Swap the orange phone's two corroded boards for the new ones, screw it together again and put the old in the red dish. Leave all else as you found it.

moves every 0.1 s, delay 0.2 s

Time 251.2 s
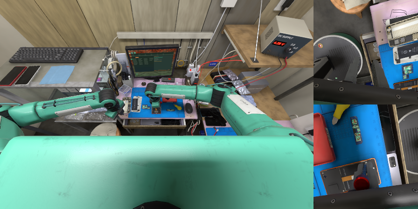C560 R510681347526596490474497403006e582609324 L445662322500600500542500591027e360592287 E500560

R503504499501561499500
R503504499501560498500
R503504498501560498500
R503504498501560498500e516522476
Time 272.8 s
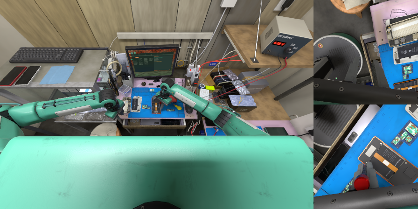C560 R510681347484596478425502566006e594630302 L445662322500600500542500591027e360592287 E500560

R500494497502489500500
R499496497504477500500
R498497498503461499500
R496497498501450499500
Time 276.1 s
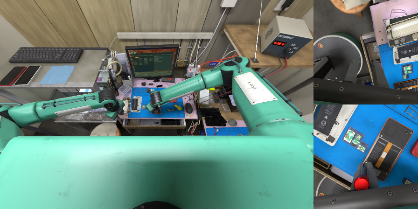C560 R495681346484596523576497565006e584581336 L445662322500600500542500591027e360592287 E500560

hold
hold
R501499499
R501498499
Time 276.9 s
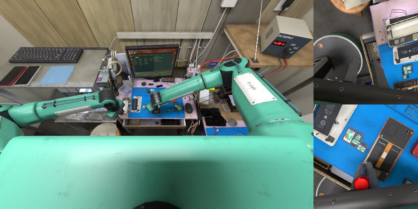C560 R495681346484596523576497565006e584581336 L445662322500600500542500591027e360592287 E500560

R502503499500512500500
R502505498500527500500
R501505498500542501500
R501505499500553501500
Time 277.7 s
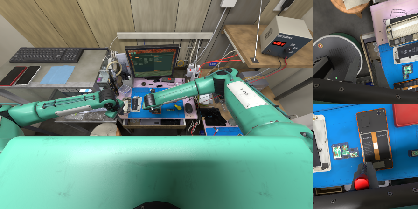C560 R495681346507596528598499481006e577596332 L445663322500600500542500591027e360593287 E500560

R502505499500561502500
R502505499501560502500
R502505499501560502500
R502505499501560502500
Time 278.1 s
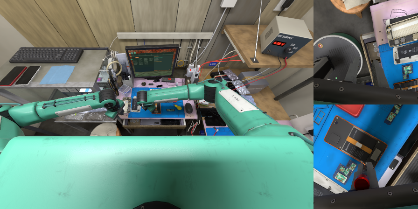C560 R495681346525596515549501413006e570606328 L445663322500600500542500591027e360593287 E500560

R502505499501561502500e497524484
R502505499501560502500e501524483
R503505499501560502500e505522483
R503505499501560502500e509521483
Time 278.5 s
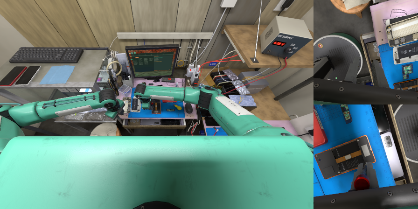C560 R495681346526596492464502407006e569615322 L445662322500600500542500591027e360593287 E500560

R502505499501560502500e511522481
R502505499501560501500e513523479
R502505498501560501500e515524476
R502505498501561501500e516525473
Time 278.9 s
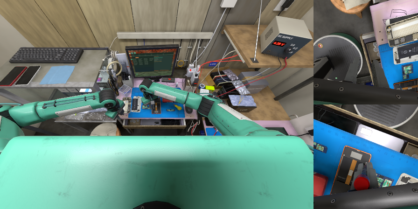C560 R495681346509597477405501468006e573623315 L445663322500600500542500591027e360593287 E500560

R502505498500562501500e516525470
R503505499500561501500e513525467
R502505498500560501500e509526465
R502505498500559501500e505525463
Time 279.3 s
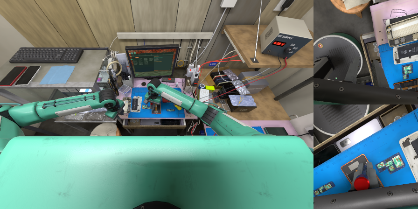C560 R495681346487597480415499552006e579633303 L445663322500600500542500591027e360593287 E500560

R502505498500549501500
R503505499500535500500
R502505499499519500500
R502505499499507499500
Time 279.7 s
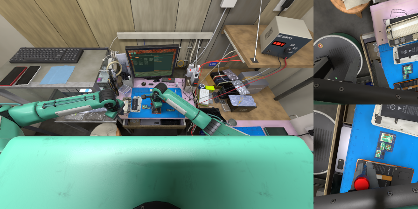C560 R495682346475597496474497597006e581642290 L445663322500600500542500591027e360593288 E500560

hold
hold
hold
R502501498
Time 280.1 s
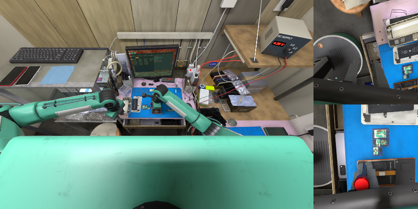C560 R495682346474597498485498599006e580642289 L445663322500600500542500591027e360593288 E500560

R501498499500499499500
R500498499500489499500
R500497499500476499500
R501498499500461499500
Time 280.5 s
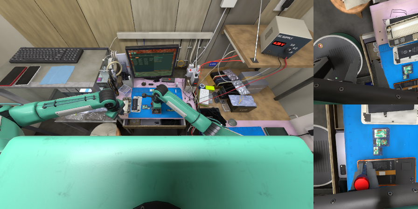C560 R495681346475597498483498598006e580642290 L445663322500600500542500591027e360593287 E500560

R501499499500448499500
R501499500499444499500
R500498500499442499500e487476532
R500498499500443499500
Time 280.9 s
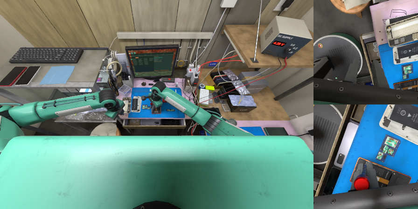C560 R495681346483597484429499570006e580633303 L445663322500600500542500591027e360593287 E500560

R501499499500443499500
R501499499500443499500
R501499499500442499500
R501499499500443499500e485481518
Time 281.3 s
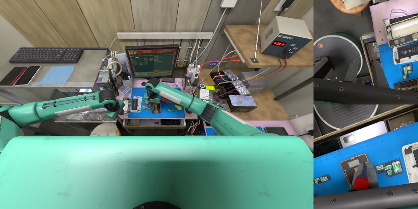C560 R495681346503597476400501493006e574623314 L445663322500600500542500591027e360593287 E500560

R501498499499443499500
R501499499500442498500
R500499499500443499500
R500499499500442499500
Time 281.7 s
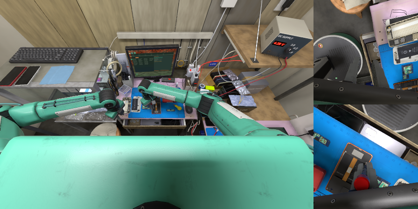C560 R495681346522597486439502421006e569615322 L445663322500600500542500591027e360593287 E500560

R501499499499443499500e502484511
R502499499499444499500
R501499499499444499500
R501498499500443499500
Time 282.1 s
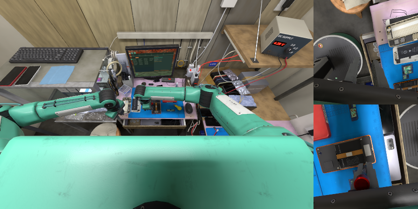C560 R495681346527596507519502402006e571607327 L445663322500600500542500591027e360593287 E500560

R501499499500443498500
R501499499500444498500
R500499499499443499500
R501499499499443499500
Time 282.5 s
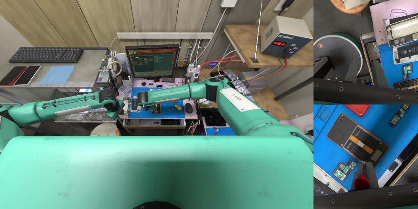C560 R495681346515596525586500448006e576597332 L445662322500600500542500591027e360593287 E500560

R501499499499443499500
R502500499500449499500
R501500500500457499500
R501501499500470499500
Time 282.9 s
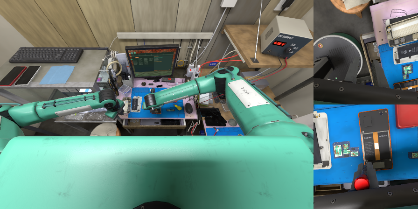C560 R495681346494596528596498529006e583586335 L445662322500600500542500591027e360593287 E500560

R501502499500480499500
R501501499500490500500
hold
hold
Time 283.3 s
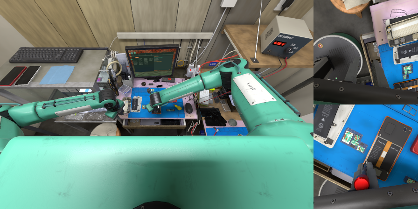C560 R495681346484596523577497564006e584581336 L445662322500600500542500591027e360593287 E500560

R501503498499513500500
R502505498499527500500
R501505498500542501500
R501505498500554501500
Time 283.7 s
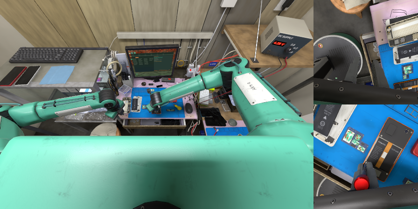C560 R495681346486596524583498555006e584584335 L445663322500600500542500591027e360592287 E500560

R501505499499560501500
R501505499499562502500
R502505499500561502500
R502505499500562502500
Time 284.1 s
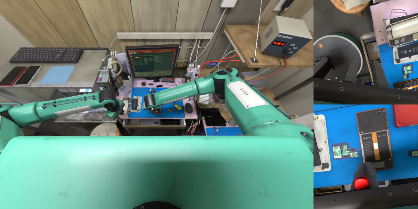C560 R495681346506596528599499483006e577596332 L445663322500600500542500591027e360593287 E500560

R502505499500561502500e485530485
R502505499501561502500e487529484
R502505499501561502500e489526485
R502505499501561502500e492524486
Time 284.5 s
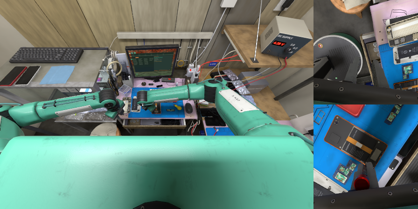C560 R495681346525596515549501413006e571607327 L445663322500600500542500591027e360593287 E500560

R502505499501561502500e496523485
R502505499501561502500e500522484
R502505499501561502500e504521484
R503505498501561501500e507522483
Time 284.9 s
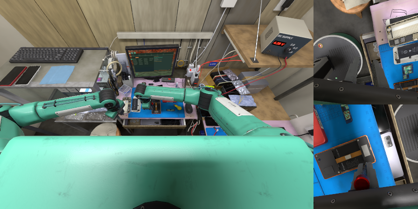C560 R495681346526596492464502407006e569615321 L445663322500600500542500591027e360593288 E500560

R503505498501562501500e511523480
R502505498501561501500e513524478
R502505498500561501500e514524475
R503505498500561501500e515525472
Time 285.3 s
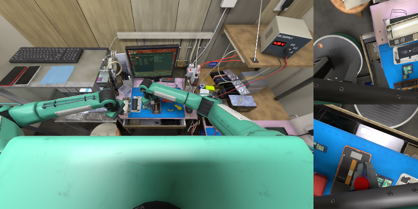C560 R495681346509597477405501468006e573624314 L445663322500600500542500591027e360593287 E500560

R503505498500561501500e515525469
R503505498500562501500e513526466
R502505498500560501500e508526464
R502505498500559500500
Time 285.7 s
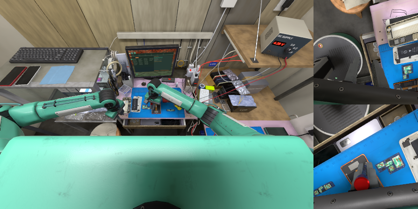C560 R495681346486597480415499552006e579634302 L445663322500600500542500591027e360593287 E500560

R503505498499549500500
R503505498499536500500
R503505498499520500500
hold
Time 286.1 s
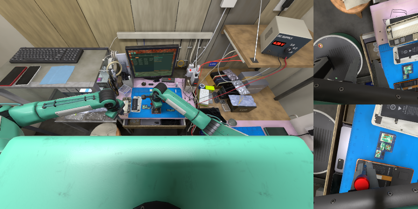C560 R495681346475597496473497596006e580642290 L445663322500600500542500591027e360593288 E500560

hold
R502501498499502499500
R501499499499500499500
R501498499500490499500
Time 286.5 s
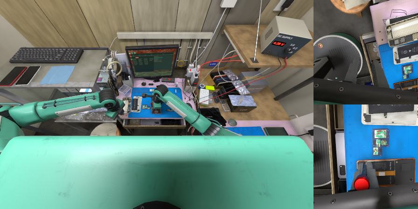C560 R495681346474597499484497599006e580643288 L445663322500600500542500591027e360593288 E500560

R501497499500476499500
R501498498499461498500
R501499499499450498500
R500499499500444499500
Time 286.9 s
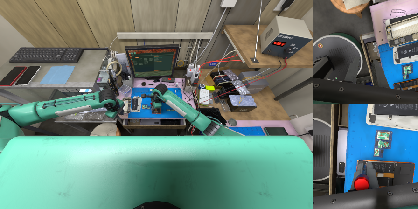C560 R495681346477597493461498592006e580639295 L445663322500600500542500591027e360593287 E500560

R501498499500443499500e488477531
R501498499500442499500
R501499499499443499500
R501499499499443499500
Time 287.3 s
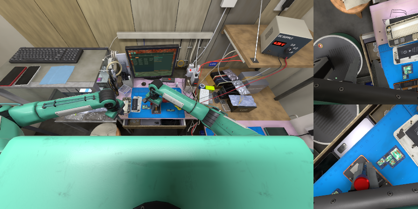C560 R495681346492597478406500535006e577629308 L445663322500600500542500591027e360593287 E500560

R501499500500443499500
R500499499500442499500e485481518
R500499499500442499500
R501499499500442499500
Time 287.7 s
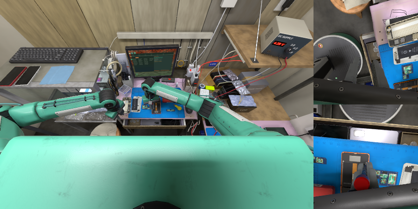C560 R495681346513597479411502454006e571619318 L445663322500600500542500591027e360593287 E500560

R501498499500443499500
R501499499500443499500
R501499499499443499500e502483511
R501499499499443498500
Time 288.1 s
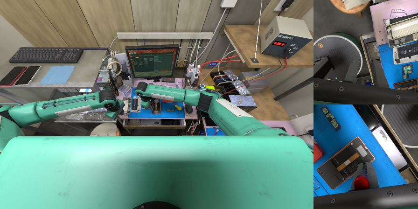C560 R495681346527596496477503403006e569611324 L445663322500600500542500591027e360593287 E500560

R501499499500443499500
R501499499500443499500
R501499499499443499500
R501499499499443498500
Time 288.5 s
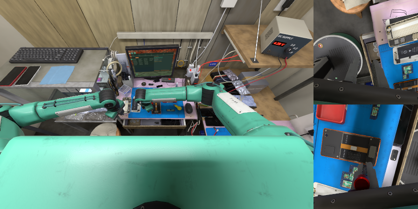C560 R495681346523596518557502418006e573603329 L445663322500600500542500591027e360593287 E500560

R501499499500443499500
R501499499499443499500
R501499499499443499500
R501500499500449499500
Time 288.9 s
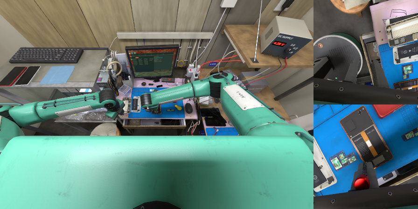C560 R495681346504596529599499487006e580592333 L445663322500600500542500591027e360593287 E500560

R501501499500459499500
R501501499500469499500
R501501499500479499500
R502501499500490500500
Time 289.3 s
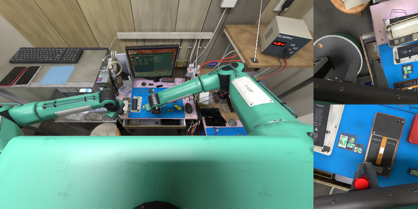C560 R495682346487596525584498554006e584583335 L445663322500600500542500591027e360593287 E500560

R502501499500497500500
hold
hold
R501503499500513500500
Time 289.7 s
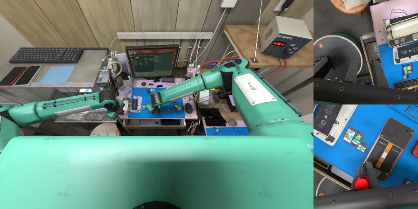C560 R495682346484596523576498565006e585582336 L445663322500600500542500591027e360593287 E500560

R501505499500528500500
R501505499500543501500
R501505499499554501500
R502505499499560501500
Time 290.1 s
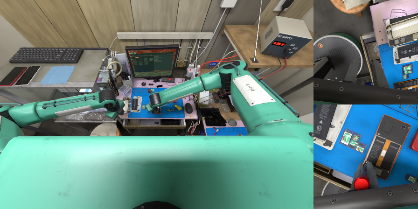C560 R495682346490596527590497544006e583587335 L445663322500600500542500591027e360593287 E500560

R502505499500561502500
R502505499500561502500
R502505499500562502500
R502505499500562501500e483531485
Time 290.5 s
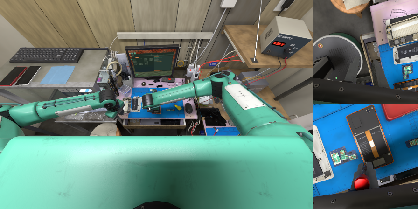C560 R495682346511596527592500462006e576599331 L445663322500600500542500591027e360593287 E500560

R502505499500561501500
R503505499500562501500
R503505499501562502500
R503505498501561502500
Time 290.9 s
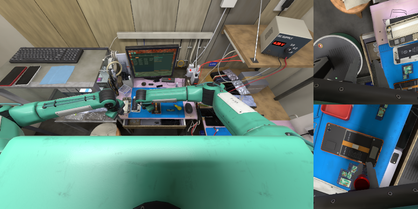C560 R495681346526596509529501404006e570609325 L445663322500600500542500591027e360593288 E500560

R503505498501561501500
R503505498500561501500e502524482
R503505498500562501500e506525480
R503505498500562501500e510524479
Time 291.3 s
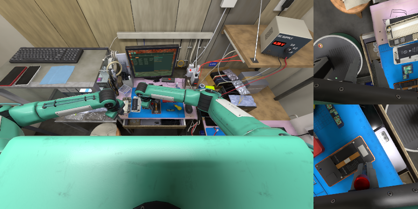C560 R495681346523597488446502416006e569618320 L445663322500600500542500591027e360593287 E500560

R503505498500562501500e512523478
R502505497500562501500e514524475
R502505497500562501500e514525472
R502505497500560501500e513526469
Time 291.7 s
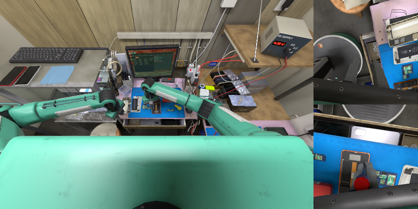C560 R495681346503597476401500489006e575627311 L445663322500600500542500591027e360593287 E500560

R502505497500561501500e511527466
R502505498500561501500e507527463
R502505498499559501500
R502505498499550501500
